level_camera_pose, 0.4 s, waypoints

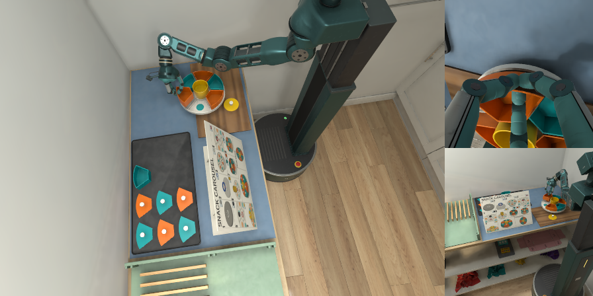R -297 1022 712, 10 96 -24, 27 21 94, 0, tips 0 -7 151, 6 4 152, -9 5 152. Base. Camera 1117, -6 93 37, 100 6 0
R426755428510596476527521594000t500500500i500500500m500500500 B500500500

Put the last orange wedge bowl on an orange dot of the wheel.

R427757428506598479526518595000t500509495i487493492m514492491
